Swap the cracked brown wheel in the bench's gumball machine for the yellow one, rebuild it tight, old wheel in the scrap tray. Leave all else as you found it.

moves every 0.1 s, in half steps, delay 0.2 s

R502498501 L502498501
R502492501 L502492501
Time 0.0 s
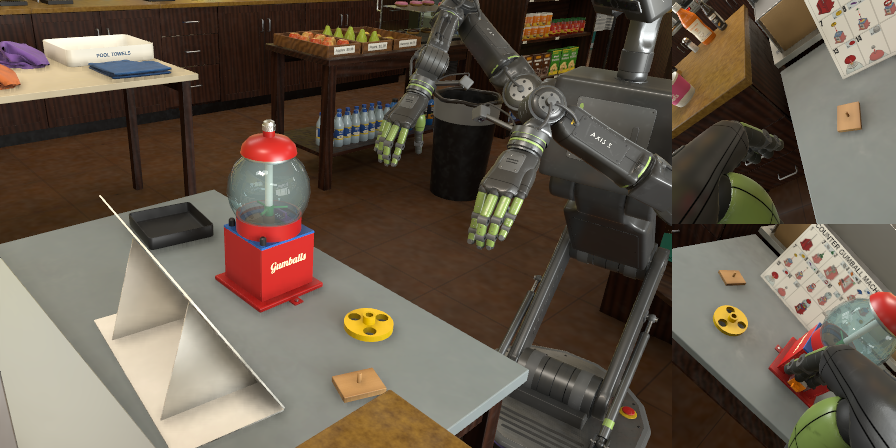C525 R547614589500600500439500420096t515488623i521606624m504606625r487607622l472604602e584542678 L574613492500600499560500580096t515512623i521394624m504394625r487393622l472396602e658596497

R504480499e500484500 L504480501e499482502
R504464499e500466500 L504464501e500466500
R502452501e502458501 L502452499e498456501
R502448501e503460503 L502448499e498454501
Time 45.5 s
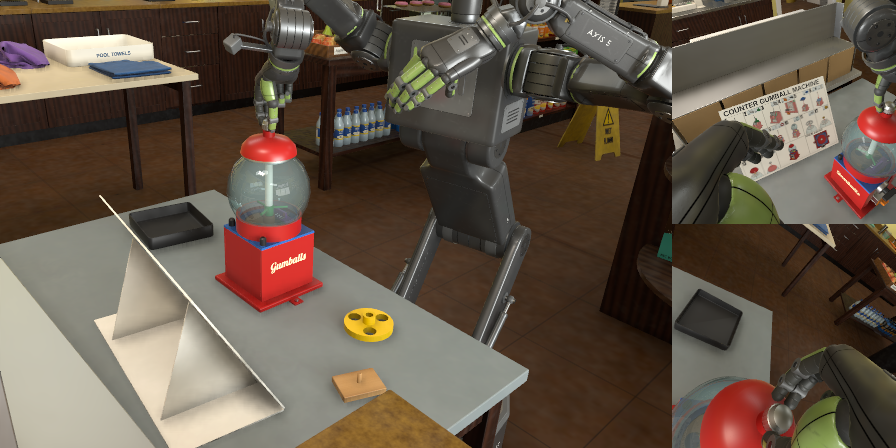C525 R473587552500600501463499593028t515525624i523568625m506568625r490541566l478540559e474514598 L540560506477587544588500547096t515512623i521394624m504394625r487393622l472396602e642551494

R500500503
Rt500504500i500497500m500496500
R500498503500496500500
R500498503500494500500t500504500
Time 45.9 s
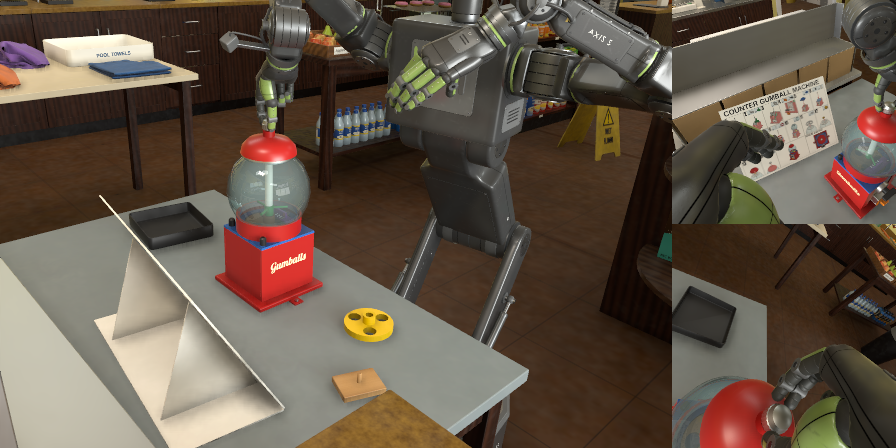C525 R473587552500600500469500595028t515525624i523568625m506568625r490541566l479539560e475513598 L540560506476586544588500547096t515512623i521394624m504394625r487393622l472396602e643551494

R501498504500492500500t500499500i500497500m500496500
R501498504500486500500i500497501m500496501
R501498504500476500500i500497501
R500500503500462500500t500502500i500501500m501500500
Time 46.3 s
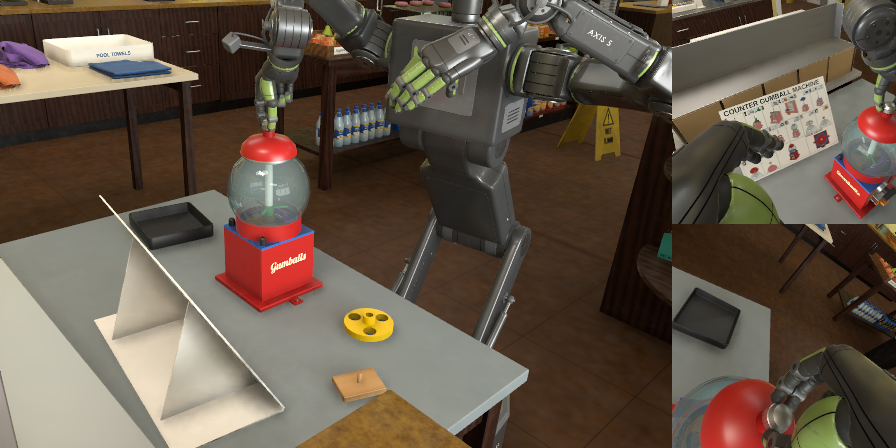C525 R473587552500600500464500593022t515527624i523564625m506563625r490541566l479539560e475513598 L540560506476586544588500547096t515512623i521394624m504394625r487393622l472396602e642551494

R500500503499432498500t501511498i500498499m500497498r500500499l500501499
R501498502499404498500t501515496i499495498m500495497r500500497l500500497e493482540
R502498503498392501500t501515496i499494498m500494497l501500497
R502498506498390501500t500515496i499493498m500493497r500500497l501500497e466504568
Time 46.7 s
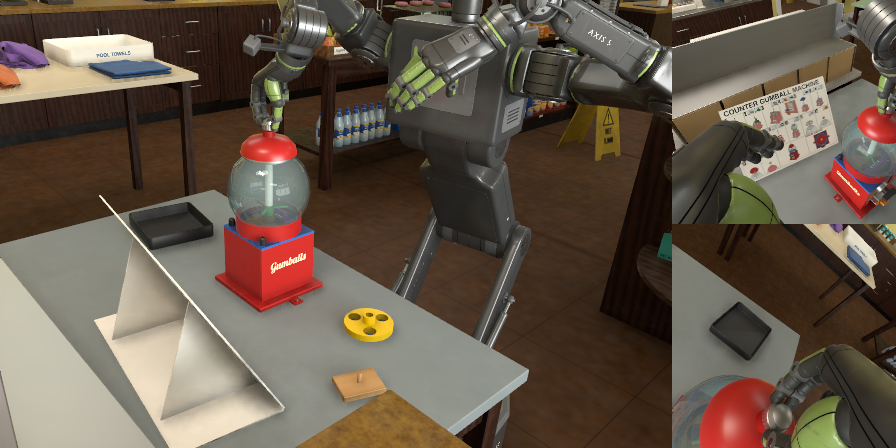C525 R473587552500600500438500578021t516527624i523564625m506562625r490541566l479539560e474511601 L540560506476586544588500547096t515512623i521394624m504394625r487393622l472396602e642551494

R501498504499390498500t499517495i499491497m500491496r500500497l501500497e448526581
R502498503499388498500t499519493i499489496m499490495
R504498502497388500500t499521492i498487496m499488495r500500497l500500498
R507498502497390500500t499524491i498486495m499487494r500500497l500500498e445566604
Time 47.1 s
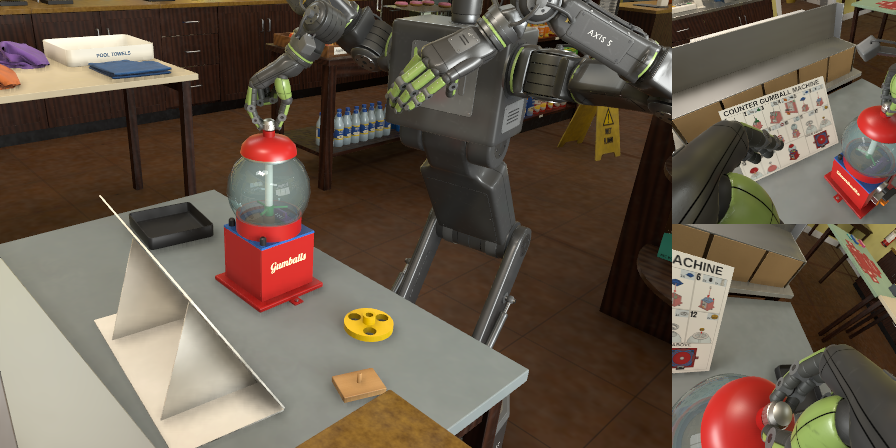C525 R472587552500600500400500497017t517531624i524564625m506562625r490540562l480539555e468512616 L540560506476586544588500547096t515512623i521394624m504394625r487393622l472396602e642551494

R507498502497394500500l500500498
R507498502499396498500t500522492r500501497l500501498
R507496502499404498500
R506496501497412500500
